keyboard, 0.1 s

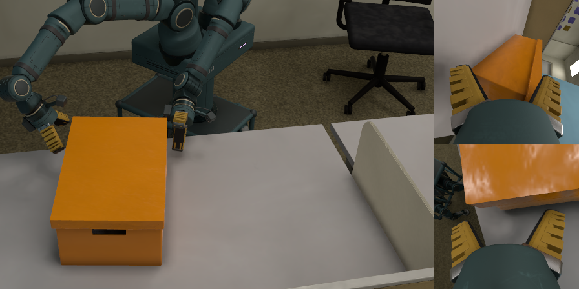R -375 1155 1500, 57 82 3, 5 0 -100, 87. L -56 1181 1546, -12 33 -93, 2 -94 -34, 85. Camera 1272, 3 61 79, 100 -5 0

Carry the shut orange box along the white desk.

R> a3 r6 w9 L> d1 r5 w11
